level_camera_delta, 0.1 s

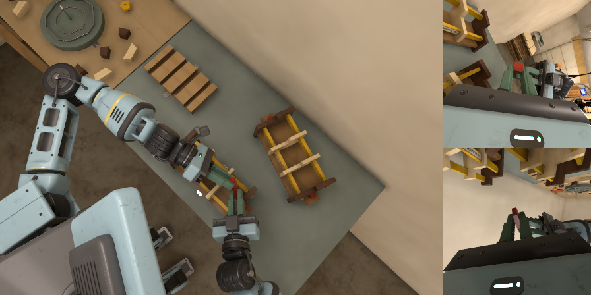R 40 855 74, 3 36 93, -96 28 -8, 11. L 21 838 107, 83 28 -47, -15 -71 -69, 17. Base. Camera 1137, 0 97 23, 100 0 0

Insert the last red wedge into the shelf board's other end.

R500500500500500500527 L500500500500500500483 B500500500
